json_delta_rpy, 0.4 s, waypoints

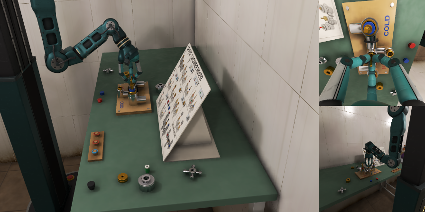R 363 51 948, 2 0 -100, -88 47 -1, 7, tips 0 -13 152, 9 5 153, -10 6 152. Base. Camera 519 -1222 1544, -3 86 -50, 100 0 -5

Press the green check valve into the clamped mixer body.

{"arm": {"position": {"x": 0.0, "y": 0.0, "z": 0.1}, "grip": 0.10, "thumb": {"thumb_x": 0.0, "thumb_y": -2.8, "thumb_z": 0.0}, "index": {"index_x": 4.8, "index_y": 2.9, "index_z": 0.0}, "middle": {"middle_x": -3.4, "middle_y": 1.7, "middle_z": 0.0}}, "base": {"forward": -0.1, "left": 0.0, "turn_left": 0.0}}
